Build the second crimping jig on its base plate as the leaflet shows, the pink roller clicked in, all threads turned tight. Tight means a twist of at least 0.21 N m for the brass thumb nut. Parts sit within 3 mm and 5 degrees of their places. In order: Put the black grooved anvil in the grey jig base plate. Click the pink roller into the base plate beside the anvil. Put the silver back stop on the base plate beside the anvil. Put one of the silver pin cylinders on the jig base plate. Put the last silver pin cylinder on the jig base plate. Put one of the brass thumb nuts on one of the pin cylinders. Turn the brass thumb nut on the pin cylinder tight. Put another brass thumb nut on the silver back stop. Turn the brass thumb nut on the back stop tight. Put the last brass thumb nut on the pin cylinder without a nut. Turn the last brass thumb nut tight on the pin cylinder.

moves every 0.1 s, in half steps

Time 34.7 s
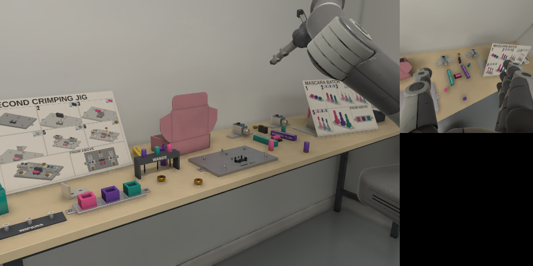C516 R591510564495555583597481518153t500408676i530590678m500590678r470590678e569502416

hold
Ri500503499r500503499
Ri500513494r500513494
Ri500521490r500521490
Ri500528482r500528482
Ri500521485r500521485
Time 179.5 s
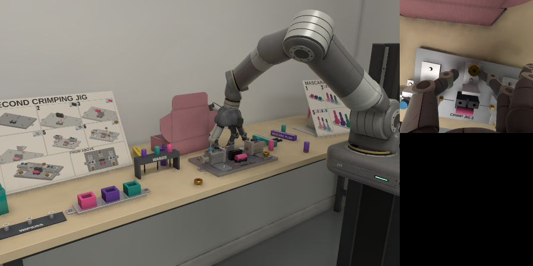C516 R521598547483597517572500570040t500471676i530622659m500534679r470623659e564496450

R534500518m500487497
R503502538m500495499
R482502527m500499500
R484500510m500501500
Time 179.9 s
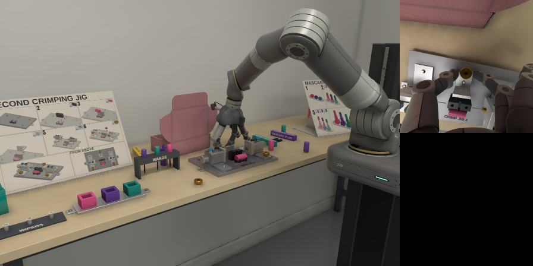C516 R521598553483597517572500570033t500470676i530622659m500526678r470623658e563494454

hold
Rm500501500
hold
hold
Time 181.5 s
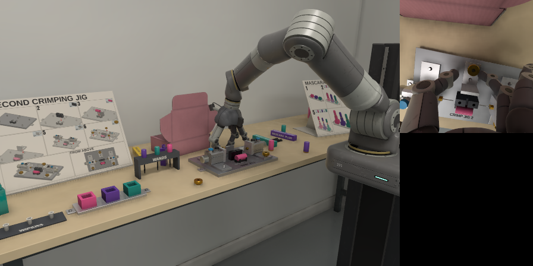C516 R522598547483597517572500570039t500471676i530622659m500533679r470623658e564495450

R560500534m500488497
R508502572m500497499
R453502568
R431500528m500501501
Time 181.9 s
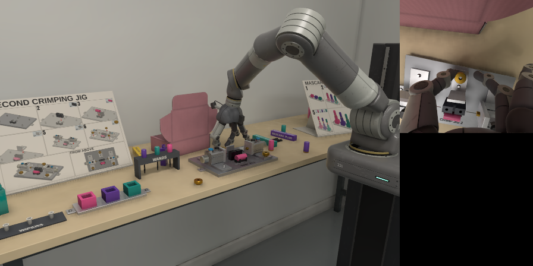C516 R520598559483597517571500570038t500466677i530622659m500527677r470623658e561494459

R443502469t500509499
R492498426t500503499
R544498429e543484433
R571502480m500490498
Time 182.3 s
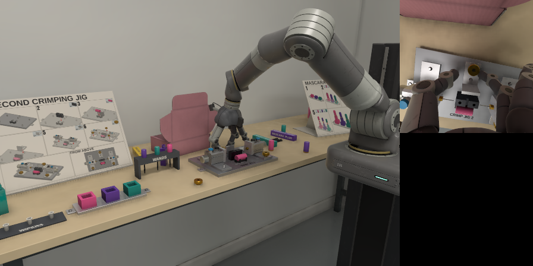C516 R522598547483597517572500570039t500471676i530622659m500533679r470623658e564495450

R561500536m500487497
R508502572m500496499
R455502567m500500499
R430500526m500501500
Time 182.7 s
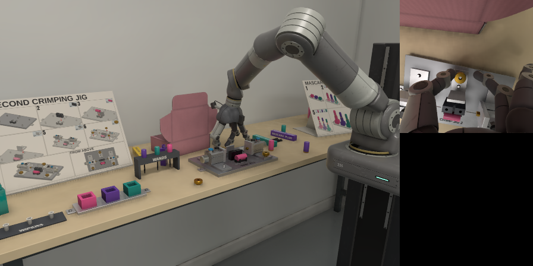C516 R520598559483597517571500570038t500466676i530622659m500527678r470623658e561493459

R440502468t500509499
R492498428t500504500
R546498431t500501500e544484435
R573502478
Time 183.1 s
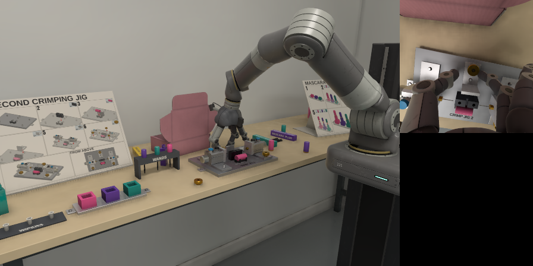C516 R522598547483597517572500570038t500471676i530622659m500532679r470623658e564495450

R560500534m500488498
R508502572m500497500
R453502568
R430500526m500501500
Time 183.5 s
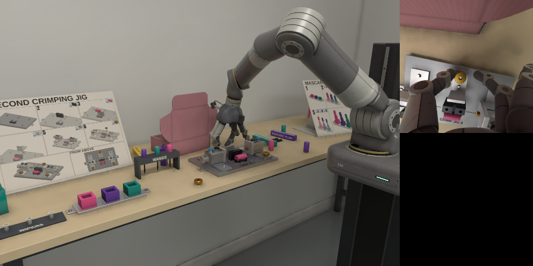C516 R520598559483597517571500570038t500466677i530623659m500527678r470623658e561493459

R442504467t500509499
R494498427t500503500
R545498431t500501500e544484435
R571502478
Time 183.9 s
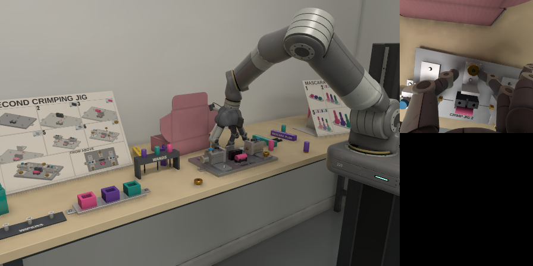C516 R520598548483597517572500570043t500471676i530623659m500537680r470623658e564495451

R560500534m500488498
R508502572m500496500
R455500567m500499500
R430500526m500501500
